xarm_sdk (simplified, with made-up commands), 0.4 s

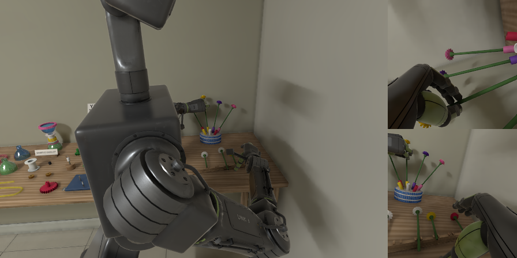R 405 316 116, -11 65 -75, 56 67 49, 96, tips 15 -12 123, 21 106 124, 4 106 125, -13 107 122, -28 104 102. L 352 758 213, 56 79 -26, -83 51 -23, 3, tips 15 -36 124, 24 -54 126, 6 -56 125, -10 -41 62, -22 -40 56. Base. Camera 63 -461 637, 16 90 -41, 98 -19 -4
right.set_servo_cartesian([404.7, 316.3, 115.9, 146.8, -26.1, 155.9])
right.set_gripper_position(850)
right.move_thumb(15.0, -12.0, 123.1)
right.move_index(21.1, 105.6, 124.2)
right.move_middle(4.0, 106.3, 125.3)
right.move_ring(-12.5, 106.7, 121.6)
right.move_little(-28.1, 104.4, 102.2)
left.set_servo_cartesian([351.8, 758.2, 212.8, -138.4, 69.5, -82.0])
left.set_gripper_position(30)
left.move_thumb(15.3, -36.3, 124.2)
left.move_index(24.2, -53.8, 125.9)
left.move_middle(6.3, -55.7, 125.0)
left.move_ring(-9.8, -41.0, 61.6)
left.move_little(-21.7, -40.1, 56.0)
base.move(0.0, 0.0, 0.0)

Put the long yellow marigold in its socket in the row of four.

right.set_servo_cartesian([404.5, 316.3, 116.0, 146.8, -26.1, 155.9])
left.set_servo_cartesian([352.4, 757.8, 210.8, -138.5, 69.5, -82.1])
left.set_gripper_position(1)
left.move_thumb(15.3, -40.2, 123.4)
left.move_index(23.7, -51.8, 125.2)
left.move_middle(6.2, -54.5, 124.4)
left.move_ring(-9.8, -41.1, 61.4)
left.move_little(-21.4, -40.2, 56.1)
base.move(-0.2, -0.1, 0.0)
